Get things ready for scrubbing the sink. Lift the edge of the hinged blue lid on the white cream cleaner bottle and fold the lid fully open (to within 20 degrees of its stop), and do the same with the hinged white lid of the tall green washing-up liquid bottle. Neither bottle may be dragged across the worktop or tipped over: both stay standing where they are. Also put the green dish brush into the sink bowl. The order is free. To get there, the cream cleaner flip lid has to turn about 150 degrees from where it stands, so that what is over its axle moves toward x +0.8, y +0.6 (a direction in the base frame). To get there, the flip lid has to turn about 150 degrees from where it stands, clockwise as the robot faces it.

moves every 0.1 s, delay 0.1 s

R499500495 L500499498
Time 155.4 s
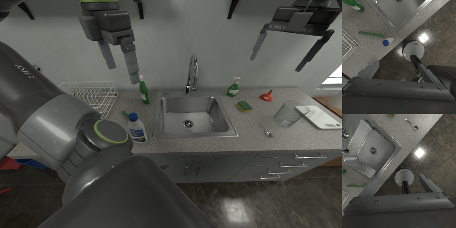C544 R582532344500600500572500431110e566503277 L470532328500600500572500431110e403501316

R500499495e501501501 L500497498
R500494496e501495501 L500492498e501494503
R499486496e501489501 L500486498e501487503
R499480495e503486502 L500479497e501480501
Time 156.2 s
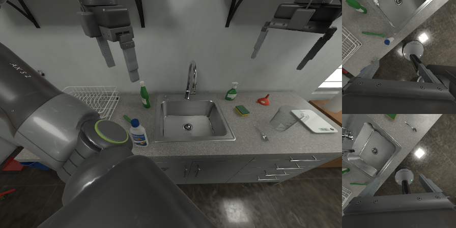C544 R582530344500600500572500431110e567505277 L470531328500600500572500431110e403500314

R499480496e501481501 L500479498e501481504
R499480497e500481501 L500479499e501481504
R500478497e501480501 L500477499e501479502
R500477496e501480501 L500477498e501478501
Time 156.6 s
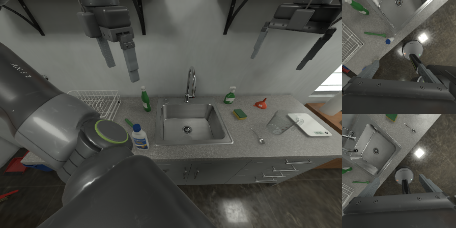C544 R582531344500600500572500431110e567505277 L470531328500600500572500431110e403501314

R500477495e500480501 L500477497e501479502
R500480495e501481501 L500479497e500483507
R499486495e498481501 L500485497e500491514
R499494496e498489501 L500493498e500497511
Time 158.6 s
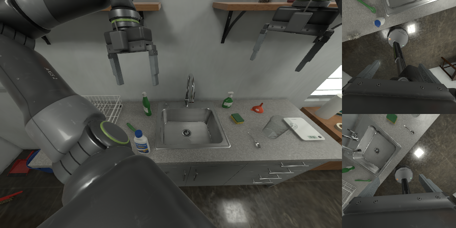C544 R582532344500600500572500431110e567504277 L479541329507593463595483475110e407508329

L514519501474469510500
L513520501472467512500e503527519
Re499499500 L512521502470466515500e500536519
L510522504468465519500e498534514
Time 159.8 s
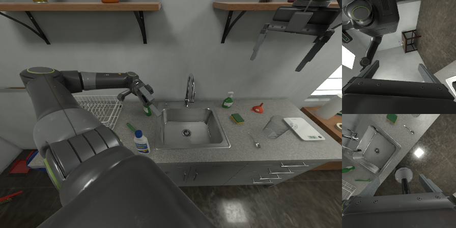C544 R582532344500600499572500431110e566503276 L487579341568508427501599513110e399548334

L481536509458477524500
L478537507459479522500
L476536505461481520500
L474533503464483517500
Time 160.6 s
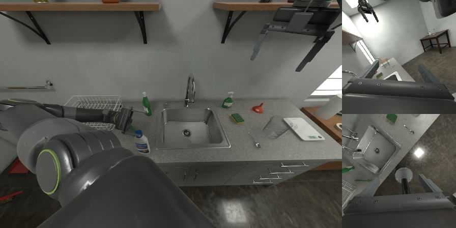C544 R582532344500600499572500431110e567503277 L467607347597497474479547414110e387559315

L482515496482491506500
L486511497487493504500
L491507497492496503500
L496502498496498501500
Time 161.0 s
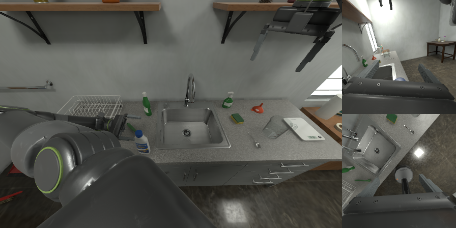C544 R583532344500600499572500431110e567503277 L460615346599500488488522403110e384560308

hold
L500499498
hold
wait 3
L501497497
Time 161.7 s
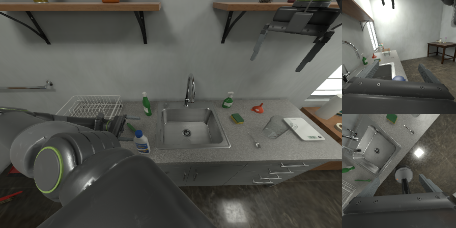C544 R582532344500600499572500431110e567503277 L459615346599500488489520403110e384560307

L501497496
hold
hold
L499500498500500500460
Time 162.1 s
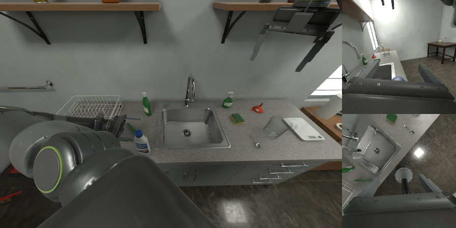C544 R582532344500600499572500431110e567503277 L459614346599500488489520403110e384560308

L500508500500501500460
L501517501501501500460
L502520501
L502519501500501501460
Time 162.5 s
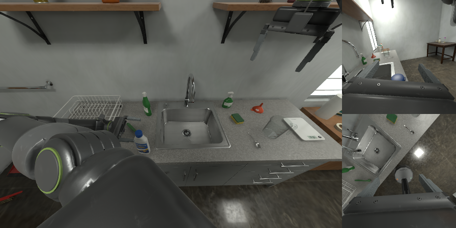C544 R582532344500600499572500431110e567503277 L460620346599499487488521403101e385570304

L502516500500501501472
L501512500
L500506499
hold
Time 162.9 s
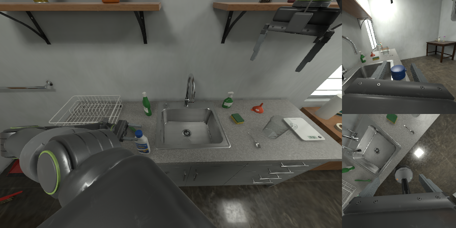C544 R583532344500600499572500431110e567503277 L460626347599500486487521403065e387578303

hold
L500499498500500500468
hold
hold
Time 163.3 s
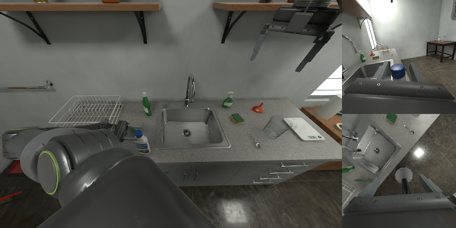C544 R582532344500600499572500431110e567503277 L460626347599500486487521403045e387578303

hold
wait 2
L500500499499500500500
L500499499495500501500
L500498499490500502500
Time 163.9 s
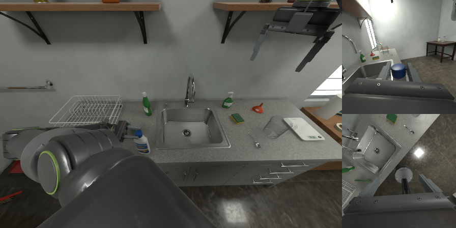C544 R582532344500600499572500431110e567503277 L460626347599500486487520403043e387578303

L500498498491500501500
hold
hold
hold
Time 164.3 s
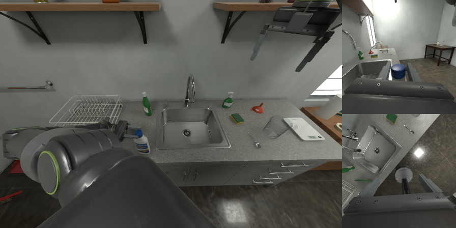C544 R582532344500600499572500431110e567503277 L460626348599500486487511402043e387578303

L500500498498500501519
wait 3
L500499498
L500498498500500500500
L500495498
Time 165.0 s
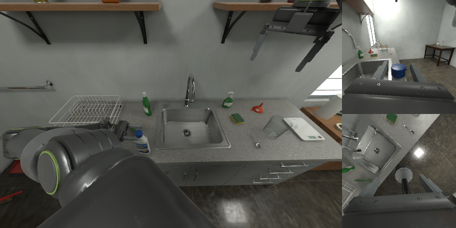C544 R582532344500600499572500431110e567503277 L460626347599500486487510401062e387577303

L500490498
L499484499
L496478499
L496482495498502502500
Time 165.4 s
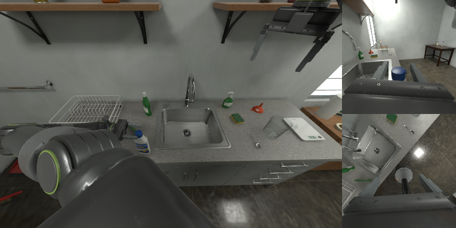C544 R582532344500600499572500431110e567503277 L460621348599500487487510401062e385569306

L500493487496506505500
L505500481494510508500
L510500478493513509500
L515498476494515510500
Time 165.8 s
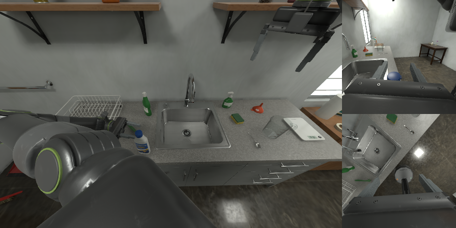C544 R583532344500600499572500431110e567503277 L461619342597508475475501403062e385562310

L518497473495515511500
L522498469497514512500
L525499465498513513500
L530502464500508513500
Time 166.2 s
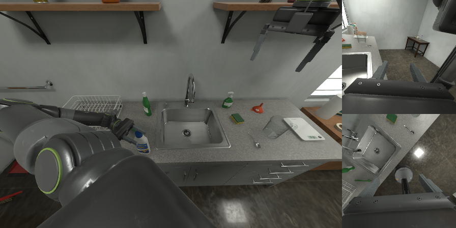C544 R583532344500600499572500431110e567503277 L469618330586521454456489411062e387556315

L535506465504501513500
L535507474507494510500
L531505488508487505500
L526503500508483501500
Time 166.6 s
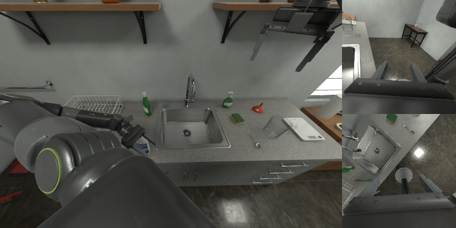C544 R582532344500600499572500431110e567503277 L484621318582538458459487410062e386557314

L521501508508482499500
L517498512508483497500
L515495515507483496500
L512494517506482496500
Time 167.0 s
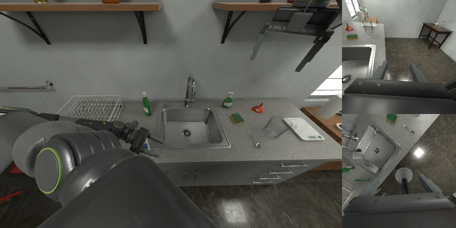C544 R582532344500600499572500431110e567503277 L492621321590540482481498402062e384563308

L509494519506482496500
L506494520507483496500
L503494521507483496500
L501495517505485497500
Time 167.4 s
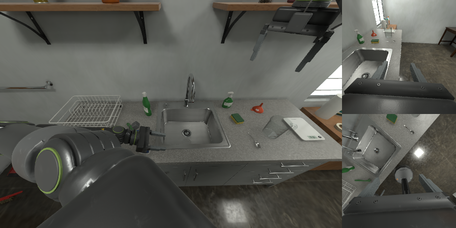C544 R582532344500600499572500431110e567503277 L497619330593534510508507401062e383570301

L500496510503490498500
L500498506502494499500
L499500504501496500500
L499500504501496500500
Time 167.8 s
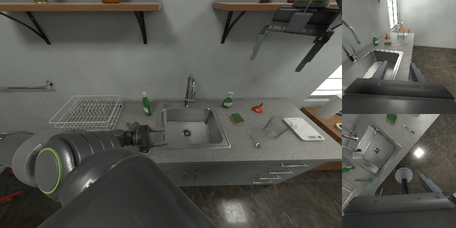C544 R582532344500600499572500431110e567503277 L497618337591530527525512404062e383575296

L499498504501495499500
L499496504502495499500
L499497504502496499500
L497498509502493499500
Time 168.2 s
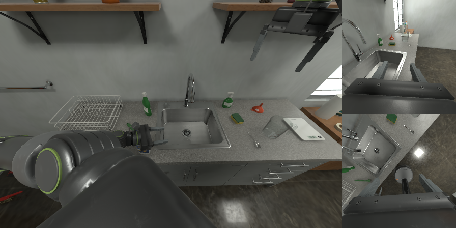C544 R582532344500600499572500431110e567503277 L496617339589529535532514406062e384577293

L493498516503487498500
L490497520504483498500
L488498521505481499500
L487499521504481500500
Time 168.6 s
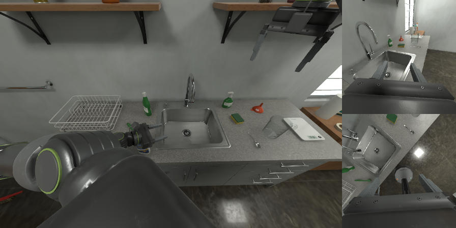C544 R582532344500600499572500431110e567503277 L493617347581525554551517416062e385584287

L485499520503481500500
L484499518504482499500
L483499517504482499500
L481500516503481499500
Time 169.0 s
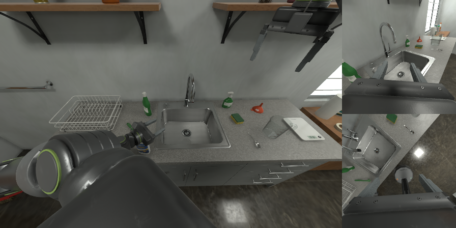C544 R582532344500600499572500431110e567503277 L486617357563520575572521434062e389593280

L480500515503481499500
L480500513502481499500
L480499511502481499500
L480500509502481499500
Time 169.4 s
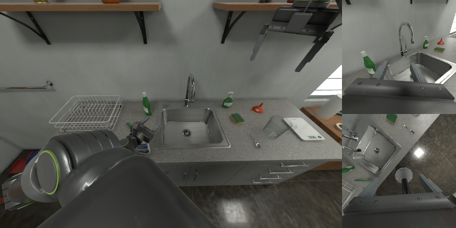C544 R582532344500600499572500431110e567503277 L478617364539517591588522458062e396602274

L480501508502481499500
L480501506502481498500
L481501503502481498500
L482502501501481498500
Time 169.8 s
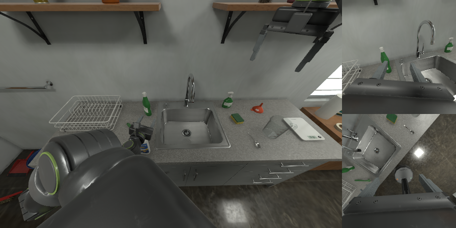C544 R582532344500600499572500431110e567504277 L470617367515514598596521482062e402609271

L484502500500481498500
L485502498500481498500
L487502495500481497500
L488502493500481497500
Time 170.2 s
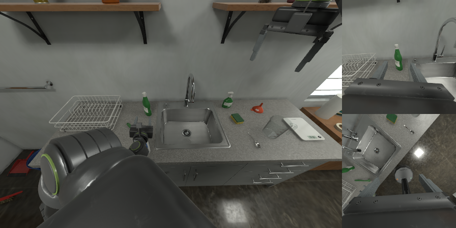C544 R582532344500600499572500431110e567504277 L461619368483514598597517514062e417621266

L490502491499482497500
L492501489499482496500
L494500487499482495500
L495499485499482494500
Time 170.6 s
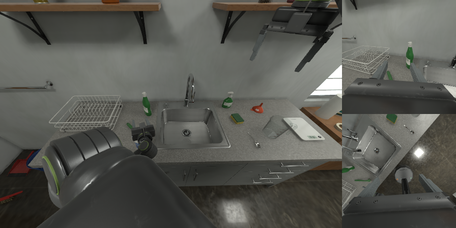C544 R582532344500600499572500431110e566503277 L457620364458517589591512541062e431628265

L495498482499482493500
L495497480500483494500
L495497481500485494500
L495498483501488495500
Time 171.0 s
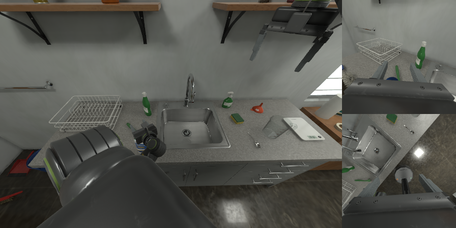C544 R582532344500600499572500431110e566503277 L455619357438523575578505563062e443632265

L496498486501491496500
L497498490500494498500
L499498494500497499500
hold
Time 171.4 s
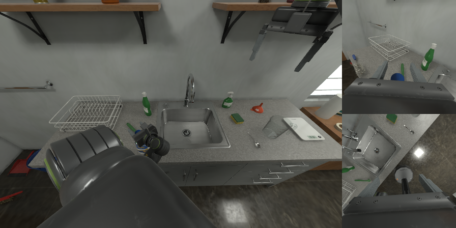C544 R582532344500600499572500431110e566503277 L453619352431526567570501572062e446633265

L500499498500499500500
hold
hold
hold
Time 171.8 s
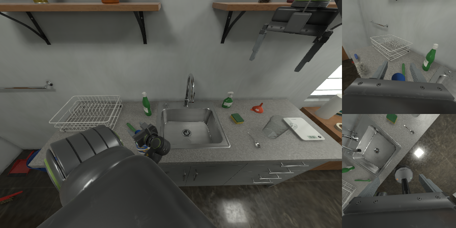C544 R582532344500600499572500431110e566503277 L453619352430526566569500573062e447633265

hold
L500511498500501500496
L500522498
L499526499
L500524499
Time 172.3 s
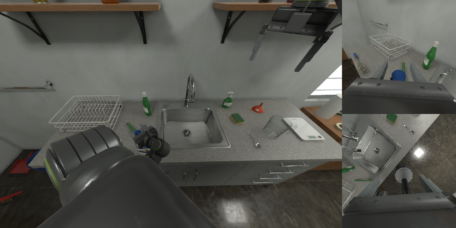C544 R582532344500600499572500431110e566503277 L453624352430526567569501572062e446632263

L500520499
L500515499
hold
L500501498
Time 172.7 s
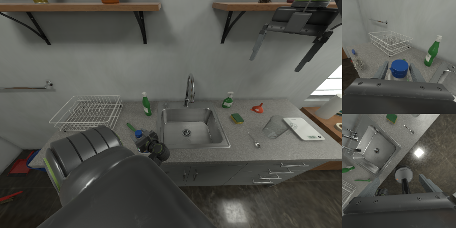C544 R582532344500600499572500431110e566503277 L453633352430526567569501572058e445632260

hold
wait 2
L501499499501500500471
hold
hold
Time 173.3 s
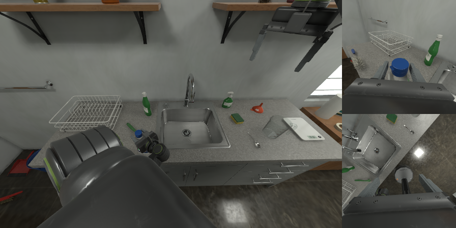C544 R582532344500600499572500431110e566503277 L453634352430526567569500572058e445632260

hold
hold
hold
hold
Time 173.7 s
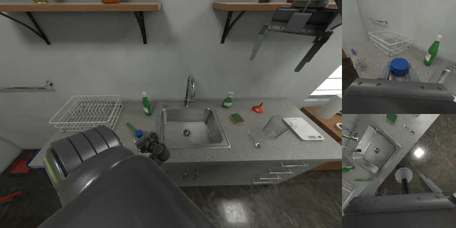C544 R582532344500600499572500431110e566503277 L453634352430526567569500572039e445632260

hold
L500502498
L500505498499500499500
L500507498495500495500
L501508497491500490500
L501509497488500488500
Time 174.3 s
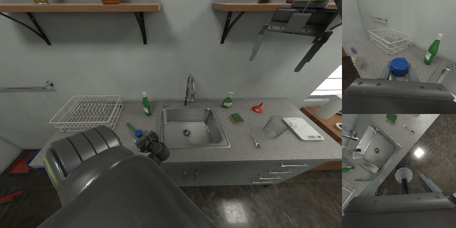C544 R582532345500600500572500431110e566504278 L454634353432533566570499572040e443632263

L501508497488500488500
L502508497487500487500
L503507496488500487500
L502503496494500493500
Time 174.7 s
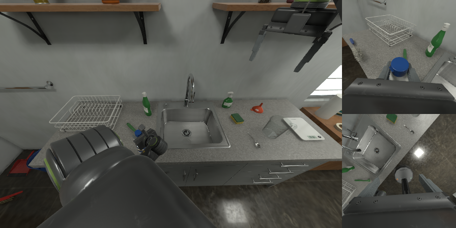C544 R582532344500600500572500431110e566504278 L454635352438551560570501572041e438631272

L501499497501500500510
L501498497502500501505
hold
hold
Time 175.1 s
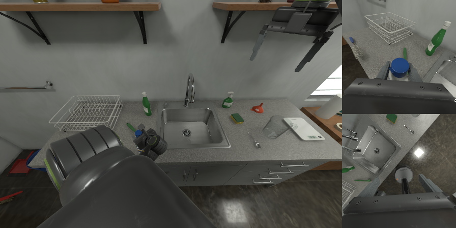C544 R582532344500600499572500431110e566503277 L454635352438550560570500572051e439631270

L500499498
L500499499500500500500
hold
hold
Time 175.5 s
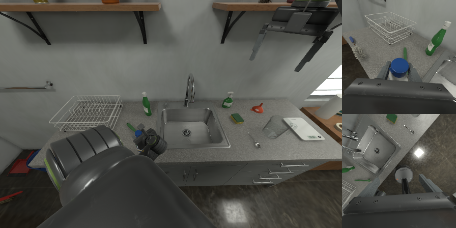C544 R582532344500600499572500431110e566503277 L454635352438550560570500572046e439631270

hold
hold
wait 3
L500500499
hold
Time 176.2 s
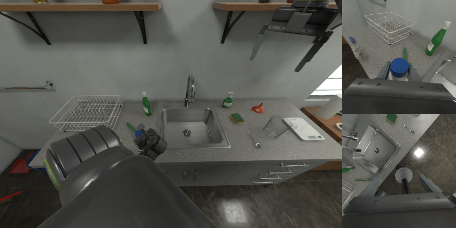C544 R582532344500600499572500431110e566503277 L454635352438550560570500572046e439631270

L500500499
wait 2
L499498499505500505504
L499497500511500510500
L499496499512500512500
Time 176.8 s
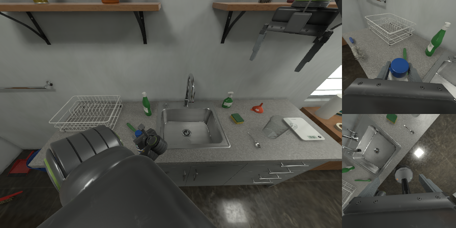C544 R582532344500600499572500431110e566503277 L454635352435544562570500572046e442632265

L500495499511500512500
L500497499507500508500
hold
hold
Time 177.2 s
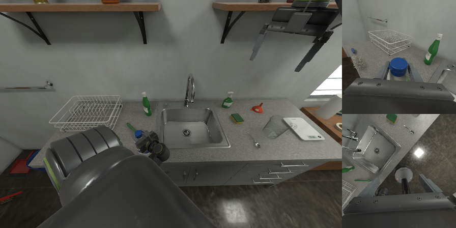C544 R582532344500600499572500431110e566503278 L453634353430526567569501572050e445632260

hold
L500499498500500500479
hold
hold
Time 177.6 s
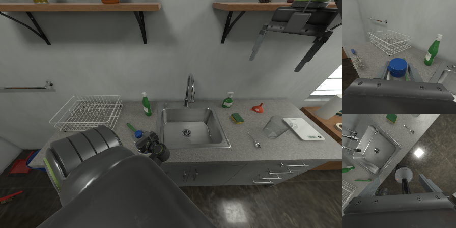C544 R582532344500600499572500431110e566503277 L454634353430526567569501572050e446632260

hold
hold
hold
L500500499
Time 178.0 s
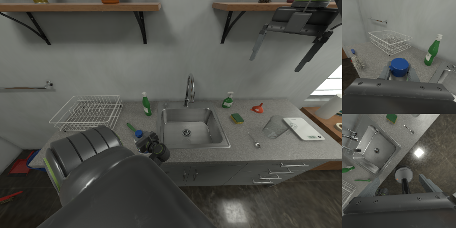C544 R582532344500600499572500431110e566503277 L453634353430526567569501572039e445632260

L500502499
L500503498498500497500
L501505498493500492500
L502506498489500488500
L502506498487500486500
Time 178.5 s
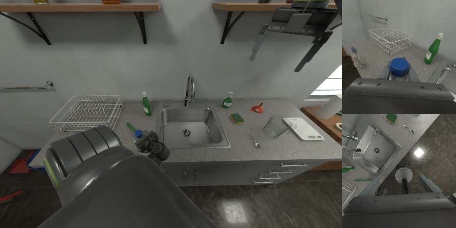C544 R582532344500600500572500431110e566504278 L453634353432532566569500572040e444632263

L502506498487500486500
L503507496486500485500
L503507495488500488500
hold
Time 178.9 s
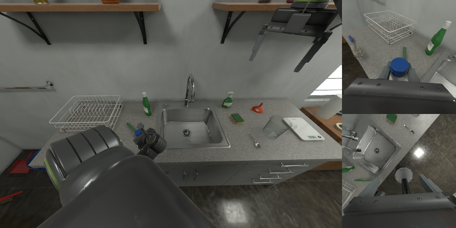C544 R582532344500600499572500431110e566504278 L454635353440555559570500572040e436631274

hold
hold
L500502497
L500500497500499500500
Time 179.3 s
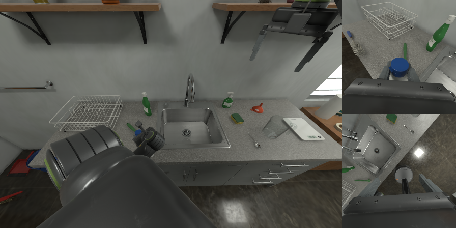C544 R582532344500600499572500431110e566504278 L455636352442559556570500572040e434630278

L499499498503500504500
L498498499506500507500
L498497499507500508500
L498497499508500508500
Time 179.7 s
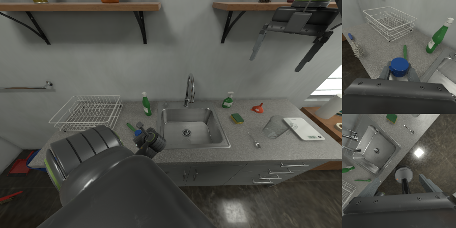C544 R582532344500600499572500431110e566503277 L454635352439552559570500572040e439631271

L499499499505500505500
L500501499
L499502499
L499503499500500500500
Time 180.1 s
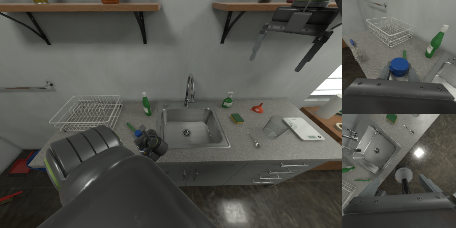C544 R582532344500600500572500431110e566504278 L454635353436545562569500572039e440632268

hold
hold
L499501499
L499499499500500500500
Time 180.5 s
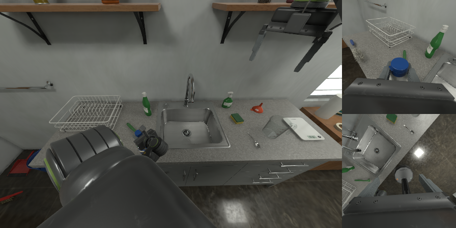C544 R582532344500600500572500431110e566504278 L454635353436544562570500572039e441632268

L499498499502500502500
L499497499504500504500
L500496499505500505500
L500496498505500505500
